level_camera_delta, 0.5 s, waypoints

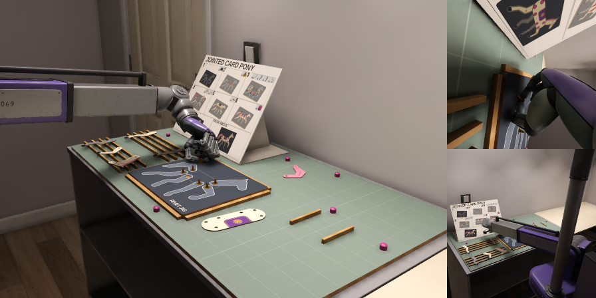R -68 428 1110, -16 71 -69, 97 0 -23, 0, tips 18 34 103, 19 59 104, 6 35 84, -9 30 76, -18 32 67. Base. Camera 452, 0 33 94, 100 0 0

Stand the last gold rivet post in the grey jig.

R500497500t500504499i501495498m500497492r500498493l502498492 B500500500
